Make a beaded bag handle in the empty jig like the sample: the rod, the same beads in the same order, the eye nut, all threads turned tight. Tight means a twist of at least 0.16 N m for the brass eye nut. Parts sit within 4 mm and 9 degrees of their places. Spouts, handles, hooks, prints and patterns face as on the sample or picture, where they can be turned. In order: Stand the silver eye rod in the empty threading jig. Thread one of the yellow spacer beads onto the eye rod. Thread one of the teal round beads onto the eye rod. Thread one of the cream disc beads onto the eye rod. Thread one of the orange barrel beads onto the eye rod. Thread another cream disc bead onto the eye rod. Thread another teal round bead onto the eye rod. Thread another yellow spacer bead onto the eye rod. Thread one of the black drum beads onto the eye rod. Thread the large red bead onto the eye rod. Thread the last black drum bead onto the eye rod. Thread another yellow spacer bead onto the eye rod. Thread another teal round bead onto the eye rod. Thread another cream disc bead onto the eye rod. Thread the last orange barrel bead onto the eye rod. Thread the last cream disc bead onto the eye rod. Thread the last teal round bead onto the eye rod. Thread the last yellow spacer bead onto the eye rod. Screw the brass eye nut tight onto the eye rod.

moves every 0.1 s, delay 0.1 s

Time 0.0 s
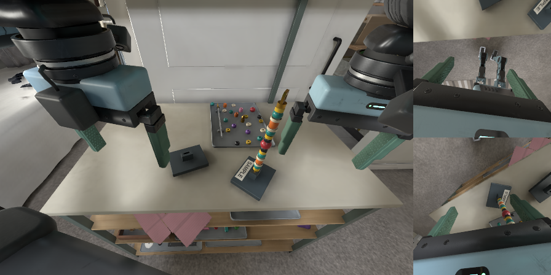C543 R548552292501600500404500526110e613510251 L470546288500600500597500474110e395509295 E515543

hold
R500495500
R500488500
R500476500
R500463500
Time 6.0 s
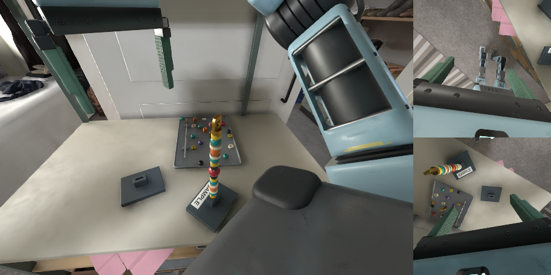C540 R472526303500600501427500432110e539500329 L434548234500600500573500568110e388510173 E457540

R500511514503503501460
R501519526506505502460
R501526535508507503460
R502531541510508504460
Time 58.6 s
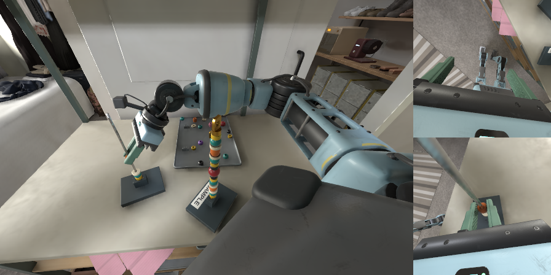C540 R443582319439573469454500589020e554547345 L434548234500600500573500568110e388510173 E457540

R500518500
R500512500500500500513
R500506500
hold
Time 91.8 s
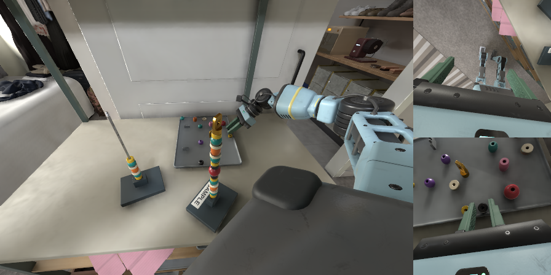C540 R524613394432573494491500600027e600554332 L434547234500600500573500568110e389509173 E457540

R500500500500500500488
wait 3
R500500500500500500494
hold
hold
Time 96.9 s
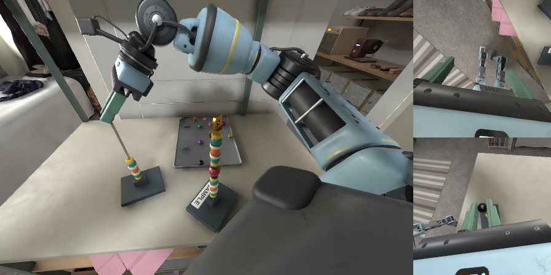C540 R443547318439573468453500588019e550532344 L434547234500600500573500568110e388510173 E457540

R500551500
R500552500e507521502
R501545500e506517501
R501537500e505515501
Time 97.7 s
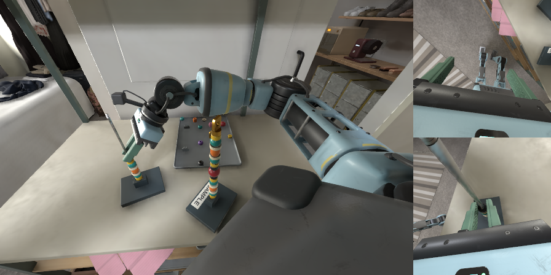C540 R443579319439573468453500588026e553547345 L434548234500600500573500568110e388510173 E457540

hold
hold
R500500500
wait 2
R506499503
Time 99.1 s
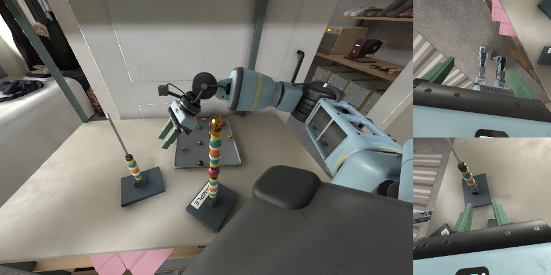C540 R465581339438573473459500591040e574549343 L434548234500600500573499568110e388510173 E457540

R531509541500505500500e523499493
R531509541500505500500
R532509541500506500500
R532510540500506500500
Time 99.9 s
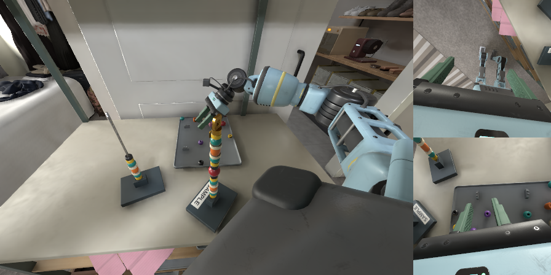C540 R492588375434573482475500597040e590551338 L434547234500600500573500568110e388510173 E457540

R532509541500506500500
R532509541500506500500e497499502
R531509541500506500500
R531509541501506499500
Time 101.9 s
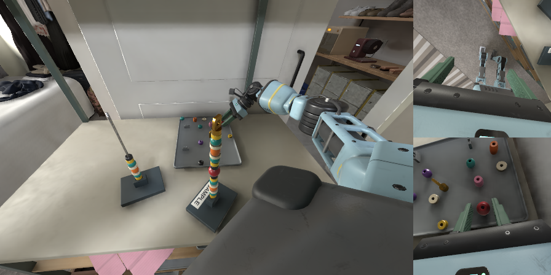C540 R517611409432573494490499600040e581559340 L434548234500600500573500568110e388510173 E457540

R500501500
R500500500500500500484
hold
hold
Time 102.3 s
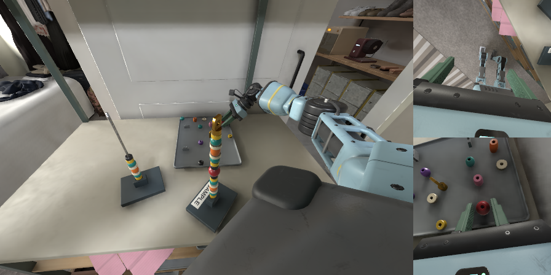C540 R518612409432573494490499600029e581559340 L434548234500600500573500568110e388510173 E457540

hold
hold
R500500500500500500495
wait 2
R500493500
R499484500
R498472497
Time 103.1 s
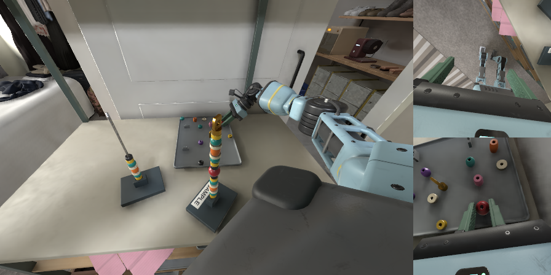C540 R518611409432573494490500600027e582559340 L434548234500600500573500568110e388510173 E457540

R495464493499499500500
R487462484500498500500
R479465475500496500500
R475469468500495500500e512487497
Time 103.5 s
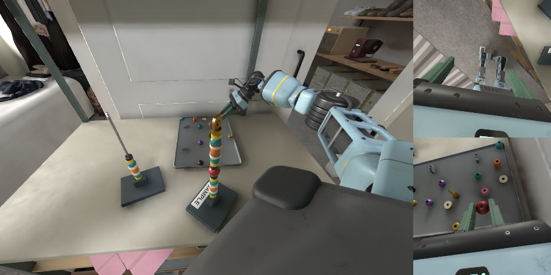C540 R515597406432573493489500599027e586554339 L434548234500600500573500568110e388510173 E457540

R473471466499495500500e509487497
R472472465499495501500
R471472464499494501500
R472472465500495500500
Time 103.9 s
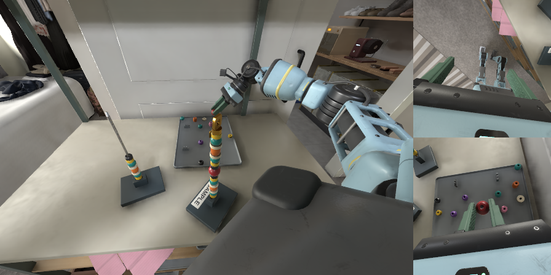C540 R504584391433573488482500598027e590549338 L434547234500600500573500568110e388510173 E457540

R472471465500495500500
R472472465500495500500
R471472465500494500500
R471472465499494500500
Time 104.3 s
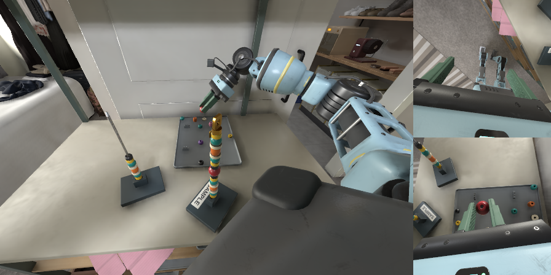C540 R492572376434573483475499597027e589546338 L434547234500600500573500568110e388510173 E457540

R472471466499495501500
R472472465500495501500e483489506
R472472465500495500500e481487506
R472471465500495500500e479486506
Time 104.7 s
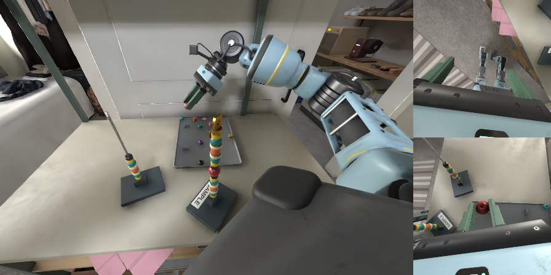C540 R480560361435573478467500594027e583543340 L434547234500600500573500568110e388510173 E457540

R472473465500494500500
R472471466500494501500
R472472466499495501500
R472474465499496500500
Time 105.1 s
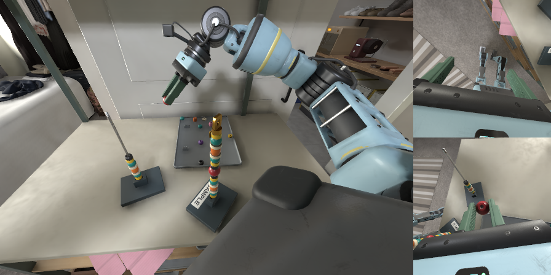C540 R468547345437573473459499591027e573537343 L434547234500600500573500568110e388510173 E457540

R471476464500496500500
R472483465500496500500e473485500
R474491468
R480497475
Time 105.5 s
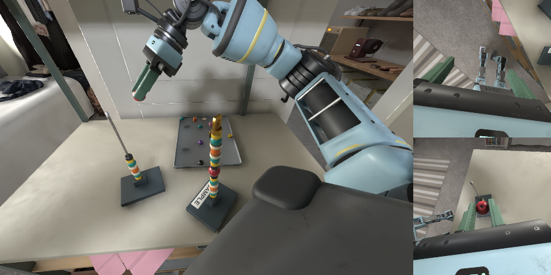C540 R456538330440573469454500589027e560531344 L434547234500600500573500568110e389510173 E457540

R487501484
R494501493
hold
hold
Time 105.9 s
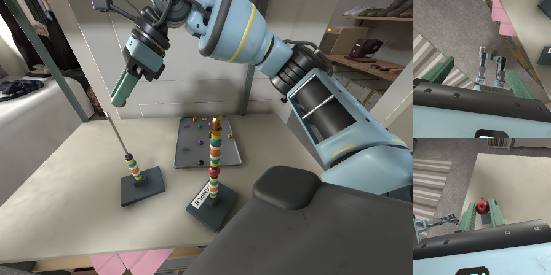C540 R450537322440573468454500589027e554529343 L434547234500600500573500568110e388510173 E457540

R495500497
R489501495
R485502493
R485502493
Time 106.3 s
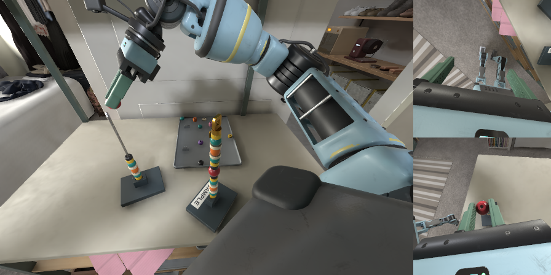C540 R446538320440573468454500589027e551529343 L434547234500600500573500568110e388510173 E457540

R490504495
R496506498
R499507499
R499508499
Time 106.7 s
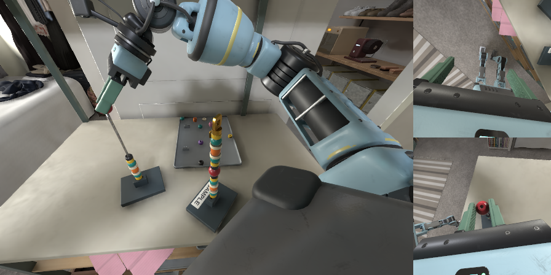C540 R443540319439573468454500589027e549529343 L434547234500600500573500568110e388510173 E457540

R499512499
R500517500
R501528500
R501539500e508516503
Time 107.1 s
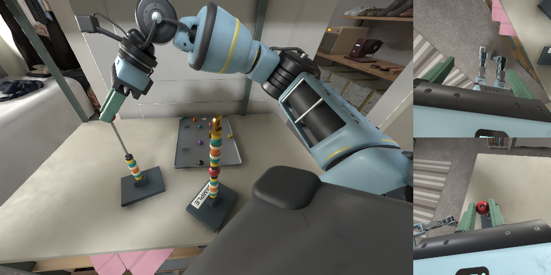C540 R443546319439573468454500589027e549532344 L434547234500600500573500568110e388510173 E457540

R500546500500499500500e509519503
R500548500e506519502
R500542500
R501533500
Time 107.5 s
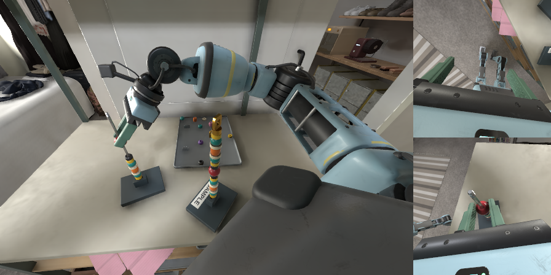C540 R443568319439573468453500588027e552542345 L434548234500600501573499568110e388510173 E457540

R501525500
R500513500500500500513
R500506500
hold
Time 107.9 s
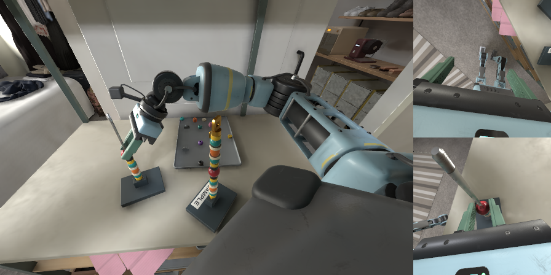C540 R443575319440573468453500588036e553545345 L434548234500600500573500568110e388510173 E457540

hold
hold
hold
R506499503
R514499507500500500490
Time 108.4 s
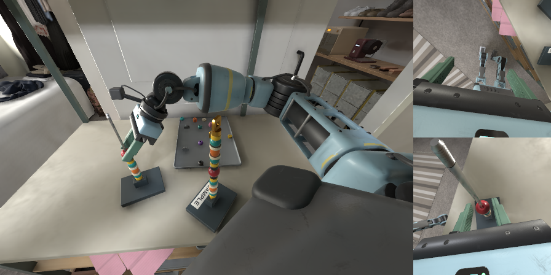C540 R443575319440573468453500588040e553545345 L434548234500600500573500568110e388510174 E457540

R525499513500499500500
R533501516500496500500
R533507515500490500500
R529513513500485500500
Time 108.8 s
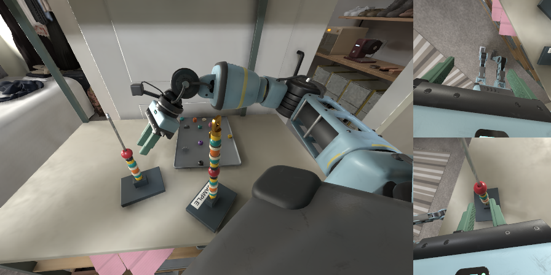C540 R454575325441573466449500586030e563547345 L434548234500600500573500568110e388510174 E457540

R527516512500483500500
R527516512500482500500
R527516512500481500500
R527516512500481500500
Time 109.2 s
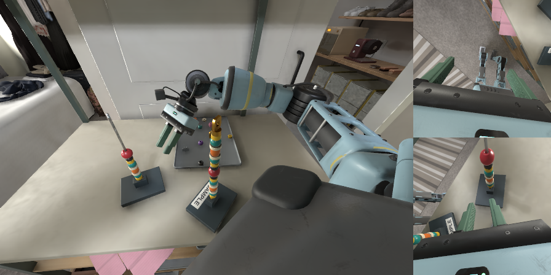C540 R466582330451573452429500571030e569551344 L434548234500600500573500568110e388510173 E457540

R527517512500481500500
R527516512500482500500
R527516512500482499500e498501501
R528516513501482499500
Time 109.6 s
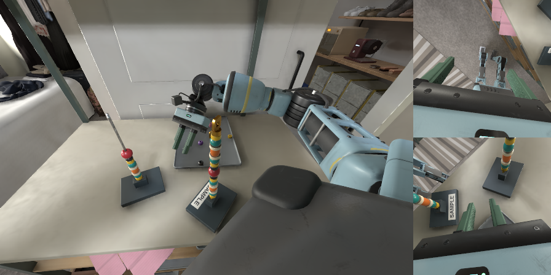C540 R478589336466573440413500549030e570555343 L434548234500600500573500568110e388510173 E457540

R528516513501481500500
R527517512500482500500
R521523510500485500500
R515526507500490500500
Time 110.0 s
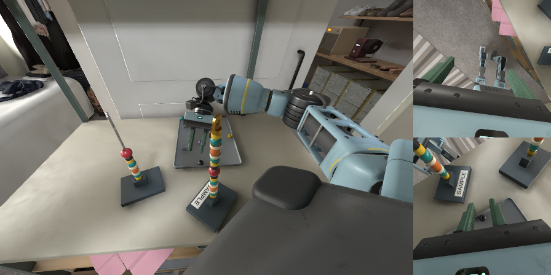C540 R490595341483573434403499524030e570555344 L434547234500600500573500568110e388510173 E457540

R509524504500494499500
R504518502
R500510500
hold
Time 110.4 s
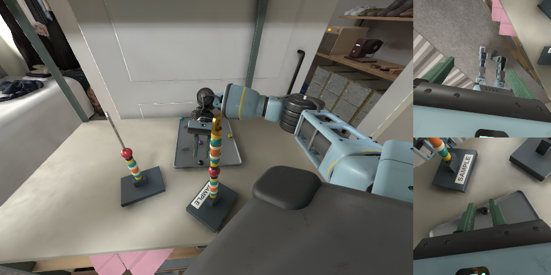C540 R493605342489573432401500517030e568559343 L434547234500600500573500568110e388510173 E457540

R500500500
hold
R500501500
R500504500
R500508501
R500512501
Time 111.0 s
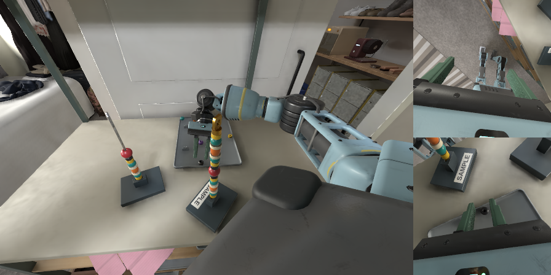C540 R493605342489573433401500517030e568559343 L434547234500600500573500568110e388510173 E457540

R501515501
R501513501
R500509500
R500504500
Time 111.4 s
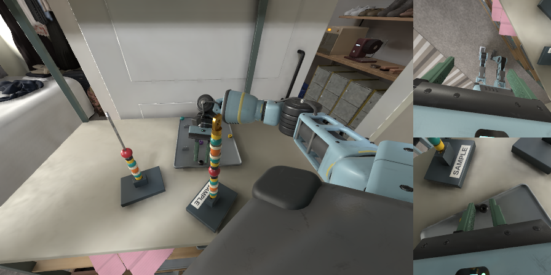C540 R493611343489573432401500517030e568561343 L434547234500600500573500568110e388510173 E457540

R500501500
hold
R500500500500500500484
hold
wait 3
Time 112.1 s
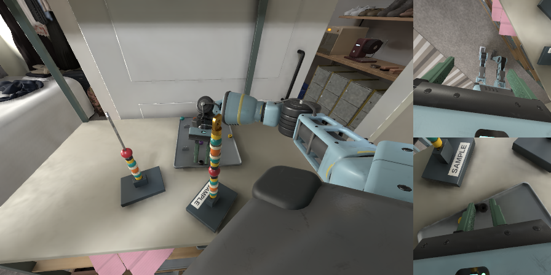C540 R493612343489573433401500517030e567562343 L434547234500600500573500568110e388510173 E457540

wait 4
R500500500500500500495
hold
hold
R500492500
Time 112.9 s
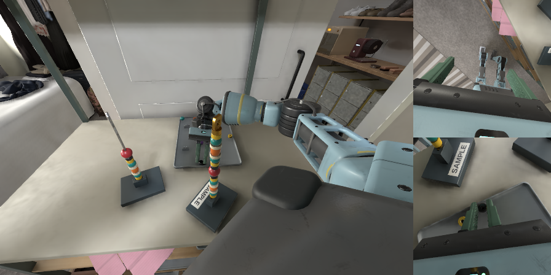C540 R493612343489573433401500517019e567562343 L434547234500600500573500568110e388510173 E457540

R499482500
R497468499500502500500e503485502
R494459497500504500500
R487453494500509500500
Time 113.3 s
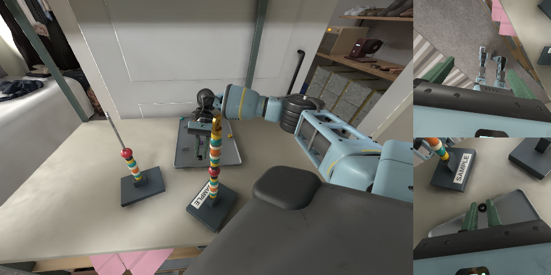C540 R492602343487573433402500519019e568559343 L434547234500600500573500568110e388510173 E457540

R481453490500514500500
R477454489500518500500
R475455489500519501500
R474454488499519501500e503483500
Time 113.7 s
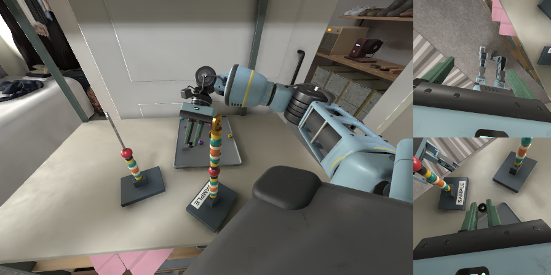C540 R484582338473574438408500539019e570552344 L434547234500600500573500568110e388510173 E457540

R475455488499519500500e501481500
R475455489500520500500
R475456489500519500500
R475455490500519500500
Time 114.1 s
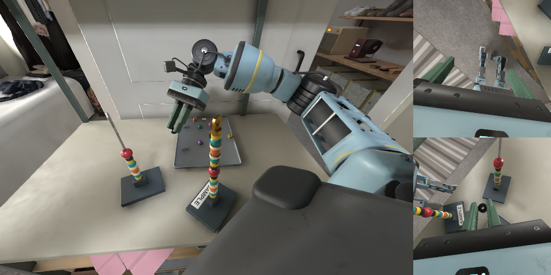C540 R473563333456573448423500564019e570545344 L434548234500600500573500568110e388510173 E457540

R475455490500519500500
R474457489500519501500
R473461488500517501500e485475499 Le500501500
R471471487500513500500
